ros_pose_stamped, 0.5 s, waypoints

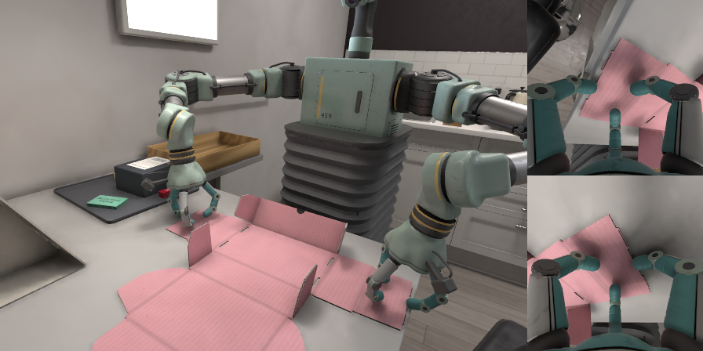R 526 -163 7, -2 20 -98, -81 -58 -10, 48, tips 0 -31 133, 30 17 133, -26 15 133. L 478 299 8, 2 -21 -98, 91 -39 10, 49, tips 0 31 133, 31 -18 133, -27 -15 133. Base. Camera 978 379 381, -76 -56 -34, -61 79 5
right_pose: {position: {x: 0.5264, y: -0.1626, z: 0.0065}, orientation: {x: -0.887, y: 0.451, z: 0.057, w: 0.086}}
right_gripper: {position: 0.0482}
right_thumb: {thumb_x: 0.0000, thumb_y: -0.0313, thumb_z: 0.1326}
right_index: {index_x: 0.0300, index_y: 0.0173, index_z: 0.1326}
right_middle: {middle_x: -0.0264, middle_y: 0.0151, middle_z: 0.1327}
left_pose: {position: {x: 0.4778, y: 0.2990, z: 0.0080}, orientation: {x: 0.833, y: 0.543, z: -0.048, w: 0.094}}
left_gripper: {position: 0.0491}
left_thumb: {thumb_x: 0.0000, thumb_y: 0.0311, thumb_z: 0.1327}
left_index: {index_x: 0.0308, index_y: -0.0180, index_z: 0.1334}
left_middle: {middle_x: -0.0267, middle_y: -0.0154, middle_z: 0.1326}
base: {forward: 0.0000, left: 0.0000, turn_left: 0.000}

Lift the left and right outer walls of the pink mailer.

right_pose: {position: {x: 0.5260, y: -0.1594, z: 0.0221}, orientation: {x: -0.861, y: 0.439, z: 0.141, w: 0.216}}
right_gripper: {position: 0.0350}
right_thumb: {thumb_x: 0.0000, thumb_y: -0.0303, thumb_z: 0.1326}
right_index: {index_x: 0.0243, index_y: 0.0138, index_z: 0.1329}
right_middle: {middle_x: -0.0265, middle_y: 0.0152, middle_z: 0.1326}
left_pose: {position: {x: 0.4778, y: 0.2972, z: 0.0243}, orientation: {x: 0.808, y: 0.525, z: -0.122, w: 0.238}}
left_gripper: {position: 0.0347}
left_thumb: {thumb_x: 0.0000, thumb_y: 0.0305, thumb_z: 0.1328}
left_index: {index_x: 0.0229, index_y: -0.0136, index_z: 0.1316}
left_middle: {middle_x: -0.0269, middle_y: -0.0150, middle_z: 0.1325}
base: {forward: 0.0001, left: 0.0000, turn_left: 0.000}
